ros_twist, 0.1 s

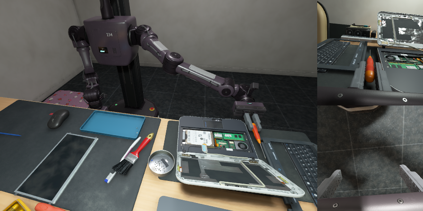R 442 32 557, 0 0 -100, 0 100 0, 110. L 548 790 783, 100 6 -7, 6 -100 0, 17. Camera 1023 550 1227, -75 -20 -63, -23 97 -4

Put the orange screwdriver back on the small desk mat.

right_twist: {linear: {x: 0.000, y: 0.000, z: -0.013}, angular: {x: 0.00, y: 0.00, z: 0.00}}
right_gripper: {position: 0.110}
left_twist: {linear: {x: 0.001, y: 0.002, z: -0.015}, angular: {x: 0.00, y: 0.00, z: 0.00}}
left_gripper: {position: 0.000}
